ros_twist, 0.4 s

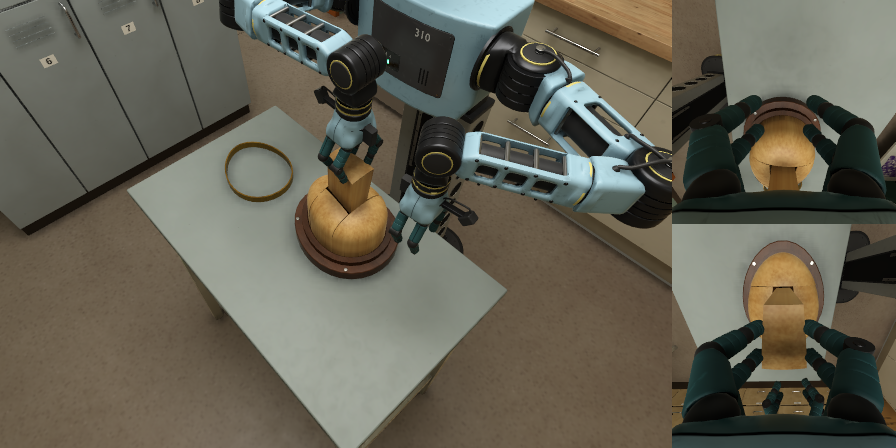R 361 75 1043, -1 -4 -100, -100 5 1, 36, tips 19 -26 130, 19 26 130, -19 31 131, -19 -31 131. L 351 244 976, 1 0 -100, 100 8 1, 46, tips 19 31 131, 19 -31 131, -19 -31 131, -19 31 131. Base. Camera 780 458 1655, -40 -40 -82, -71 71 0

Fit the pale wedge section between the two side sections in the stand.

right_twist: {linear: {x: -0.001, y: -0.012, z: -0.084}, angular: {x: 0.06, y: -0.02, z: 0.00}}
right_gripper: {position: 0.021}
right_thumb: {thumb_x: 0.000, thumb_y: 0.000, thumb_z: 0.000}
right_index: {index_x: 0.000, index_y: 0.000, index_z: 0.000}
right_middle: {middle_x: 0.000, middle_y: 0.000, middle_z: 0.000}
right_ring: {ring_x: 0.000, ring_y: 0.000, ring_z: 0.000}
left_twist: {linear: {x: 0.000, y: 0.000, z: 0.000}, angular: {x: 0.00, y: 0.00, z: 0.00}}
left_gripper: {position: 0.046}
left_thumb: {thumb_x: 0.000, thumb_y: 0.000, thumb_z: 0.000}
left_index: {index_x: 0.000, index_y: 0.000, index_z: 0.000}
left_middle: {middle_x: 0.000, middle_y: 0.000, middle_z: 0.000}
left_ring: {ring_x: 0.000, ring_y: 0.000, ring_z: 0.000}
cmd_vel: {linear: {x: 0.000, y: 0.000}, angular: {z: 0.000}}
